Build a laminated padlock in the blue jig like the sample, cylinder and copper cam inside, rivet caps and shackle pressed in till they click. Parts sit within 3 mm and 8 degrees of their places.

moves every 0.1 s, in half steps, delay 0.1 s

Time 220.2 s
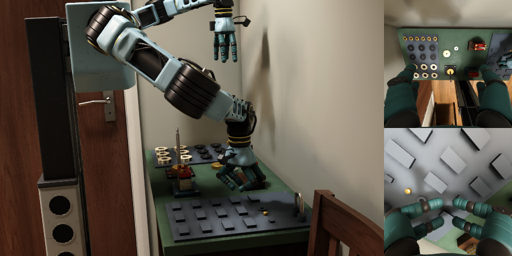C512 R531616557500600501428499569013t519485609i519515609m481514609r481486609e498534493 L525529658500600500516500401112t519566631i519434631m481434631r481566631e467487706

R577520429500546498500e501492496
R570520436500542500500
R556522450500532498500
R538522465498522498500
R520518481498514498500
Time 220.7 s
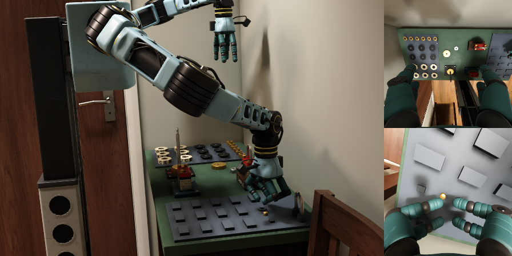C512 R545621545500600500449499586013t519485609i519515609m481514609r481486609e498534493 L525529658500600500516500401112t519566631i519434631m481434631r481566631e467487706

hold
hold
hold
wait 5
R498498502
hold
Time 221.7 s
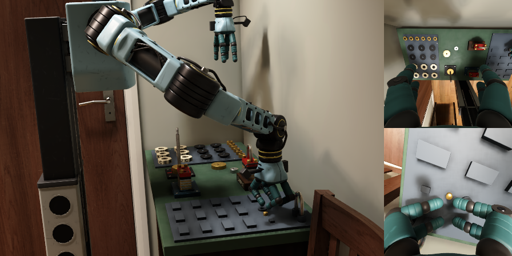C512 R546622544500600500452500588013t519485609i519515609m481514609r481486609e498534493 L525529658500600500516500401112t519566631i519434631m481434631r481566631e467487706

hold
hold
R498508502
R501518504
R501524504
R500524502
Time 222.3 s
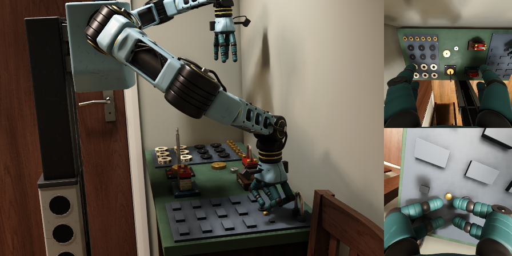C512 R546623544500600500452500588013t519485609i519515609m481514609r481486609e498535494 L525529658500600500516500401112t519566631i519434631m481434631r481566631e467487706

R498516500
hold
hold
hold
hold
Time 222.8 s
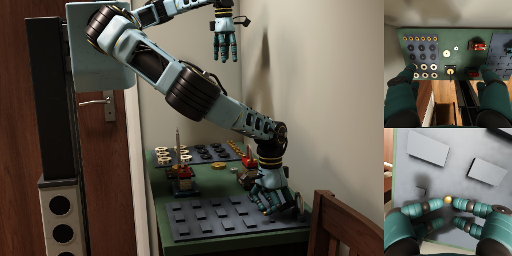C512 R546626545500600500452500588013t519485609i519515609m481514609r481486609e499536496 L525529658500600500516500401112t519566631i519434631m481434631r481566631e467487706

R496500499
hold
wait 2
Rt500505500i500495500m500495500r500505500
hold
Rt500505500i500495500m500495500r500505500
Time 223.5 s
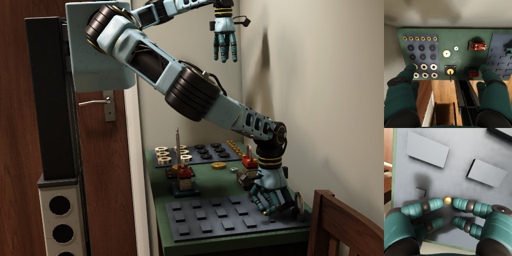C512 R546627544500600500452500588012t519486609i519514609m481514609r481486609e498536495 L525529658500600500516500401112t519566631i519434631m481434631r481566631e467487706

Rt500505500i500495500m500495500r500505500
Rt500500499i500500499m500495500r500505500
Rt500499499m500495500r500505500
Rt500502498i500496497m500499498r500501498
Rt500504498i500494497m500498497r500502497
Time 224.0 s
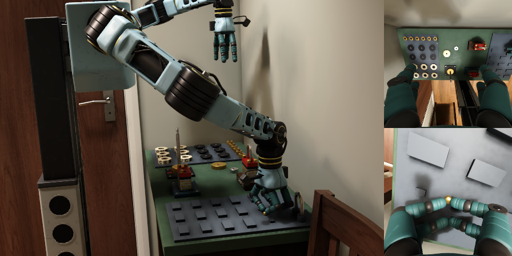C512 R546626544500600500452500588005t519490609i519511610m481507610r481493610e498536495 L525529658500600500516500401112t519566631i519434631m481434631r481566631e467487706

R498498500
R493492505502496500500
R485486512502492500500i500496498
R469478528500482500500r500502498
R451474545500470500500t500503498m500497498r500503498
